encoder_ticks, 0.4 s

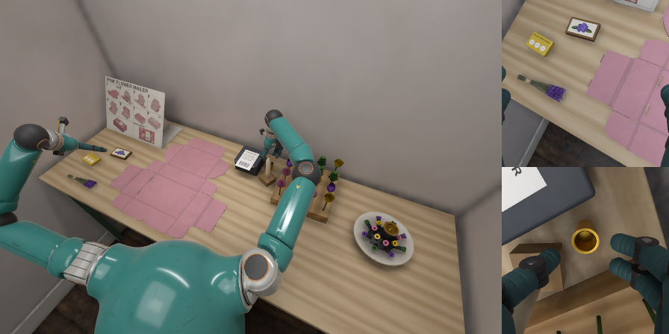R joints 121 55 -86 57 102 -90 73, 660 -247 82, 0 0 -100, 71 -70 0, 42, tips 0 -30 146, 12 29 147, -12 28 146. L joints 32 98 44 114 -98 106 -63, 457 465 302, 60 23 -77, 7 -97 -23, 126, tips 0 75 145, 12 -74 147, -12 -74 147. Torso joints 369. Base. Camera -89 -236 898, 64 8 -76, 10 -100 -2
3422,2678,1072,2699,3214,1023,2873,42,0,-30,146,12,29,147,-12,28,146,2409,3164,2546,3342,932,3252,1335,126,0,75,145,12,-74,147,-12,-74,147,369,0,0,2048

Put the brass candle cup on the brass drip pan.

3379,2674,1077,2713,3198,1063,2880,42,0,-30,145,12,29,146,-12,29,146,2409,3164,2546,3342,932,3252,1335,126,0,75,145,12,-74,147,-12,-74,147,369,0,0,2048
